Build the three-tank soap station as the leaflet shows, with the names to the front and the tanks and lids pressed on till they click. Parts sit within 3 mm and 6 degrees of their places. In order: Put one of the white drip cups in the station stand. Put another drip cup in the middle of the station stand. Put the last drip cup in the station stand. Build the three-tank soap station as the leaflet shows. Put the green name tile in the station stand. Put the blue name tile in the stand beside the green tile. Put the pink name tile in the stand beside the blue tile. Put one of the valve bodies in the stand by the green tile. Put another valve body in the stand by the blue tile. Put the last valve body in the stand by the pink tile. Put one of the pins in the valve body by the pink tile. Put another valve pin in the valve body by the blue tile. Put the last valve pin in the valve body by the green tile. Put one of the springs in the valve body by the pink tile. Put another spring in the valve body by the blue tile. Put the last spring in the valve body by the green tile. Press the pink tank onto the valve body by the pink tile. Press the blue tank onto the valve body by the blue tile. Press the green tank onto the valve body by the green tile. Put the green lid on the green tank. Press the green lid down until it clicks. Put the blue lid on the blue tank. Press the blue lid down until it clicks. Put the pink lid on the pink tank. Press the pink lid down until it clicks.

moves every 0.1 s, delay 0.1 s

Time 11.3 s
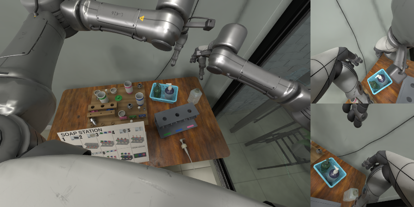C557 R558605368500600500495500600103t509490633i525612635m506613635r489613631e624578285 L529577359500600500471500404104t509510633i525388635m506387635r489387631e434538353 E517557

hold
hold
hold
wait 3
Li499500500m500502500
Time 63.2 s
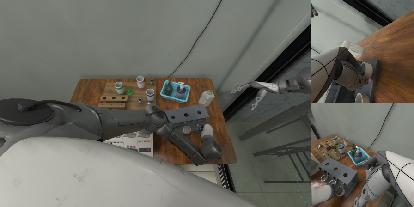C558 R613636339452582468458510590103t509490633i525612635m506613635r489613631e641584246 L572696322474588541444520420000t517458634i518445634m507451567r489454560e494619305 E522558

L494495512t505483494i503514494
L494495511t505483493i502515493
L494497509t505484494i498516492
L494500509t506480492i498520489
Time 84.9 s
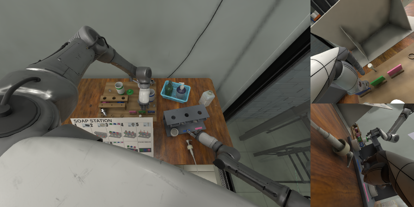C558 R570705317494578562415463539000t527585603i530614634m505543570r489540563e625616219 L480684358500600500500500600007t516466634i517432635m507453580r489456571e438569355 E522558

R477477491497493492500
R467472487496492490500
R466473486495491488500
R468479487495491487500
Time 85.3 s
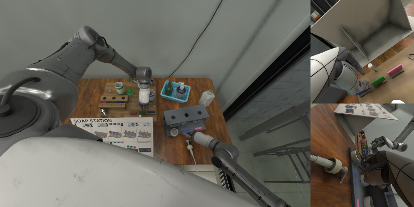C558 R559696313498582557408476531000t527585603i530614634m505543570r489540563e616623206 L480684358500600500500500600007t516466634i517432635m507453580r489456571e438569355 E522558

R476495491495491487500
R484512494495491488500
R491520497496492491500
R496520499498495494500
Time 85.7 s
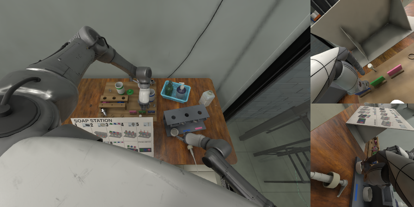C558 R551696309506586551402496519000t527585603i530614634m505543570r489540563e609629204 L481684358500600500500500600007t516466634i517432635m507453580r489456571e438569355 E522558

R497512503502500497500
R496504507506504499500
R495501511510507500500
R494501514513509500500
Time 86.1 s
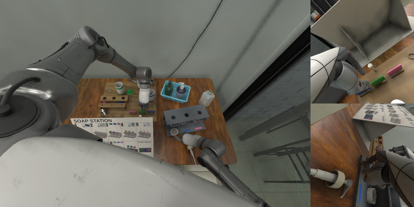C558 R550701312510583555402499520000t527585603i530614634m505543570r489540563e604631206 L480684358500600500500500600007t516466634i517432635m507453580r489456571e438569355 E522558

R494501515514510499500
R494501515514510499500
R495501512513509499500
R496501510511507499500
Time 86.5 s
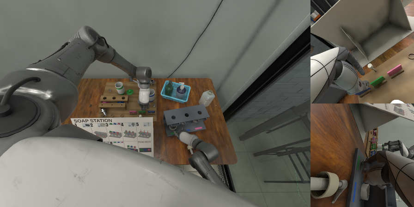C558 R548701319519572567406494532000t527585603i530614634m505543570r489540563e588638200 L481684358500600500500500600007t516466634i517432635m507453580r489456571e438569355 E522558

R497501507508505499500
R498501505506504499500
R499500502
R499499499502501500500
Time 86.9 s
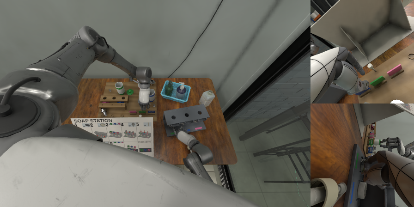C558 R547702322524564573408492538000t527585603i530614634m505543570r489540563e576641198 L481684358500600500500500600007t516466634i517432635m507453580r489456571e438569355 E522558

R502498489
R504497479
R505496475
R505497478
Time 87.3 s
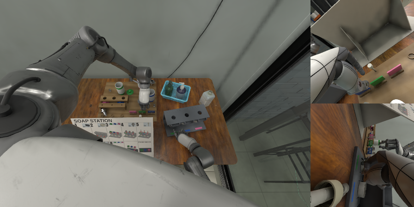C558 R548701317524564573408491538000t527585603i530614634m505543570r489540563e575640193 L481684358500600500500500600007t516466634i517432635m507453580r489456571e438569355 E522558

R503498486
R501499495
hold
hold
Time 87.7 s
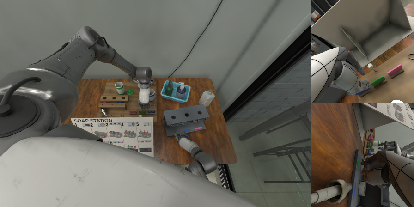C558 R549700313524564573408491538000t527585603i530614634m505543570r489540563e576638188 L481684358500600500500500600007t516466634i517432635m507453580r489456571e438569355 E522558

hold
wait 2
L501498499
hold
L501499498
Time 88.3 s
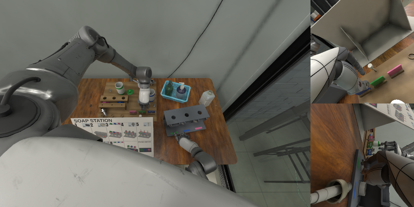C558 R549700313524564573408491538000t527585603i530614634m505543570r489540563e576638188 L481683358500600500500500600007t516466634i517432635m507453580r489456571e439569355 E522558

hold
hold
R504488499499501501500 L500499499
R509477499497502503500
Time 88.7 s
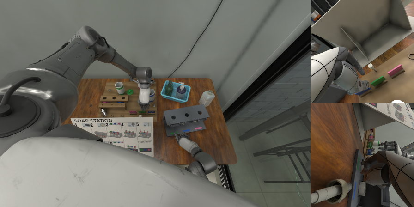C558 R549700313524564573408491538000t527585603i530614634m505543570r489540563e576638188 L481684358500600500500500600007t516466634i517432635m507453580r489456571e439569355 E522558

R519474498492504506500
R528477498489505509500e527494503
R533478499487506511500e532492506
R534478500486507511500
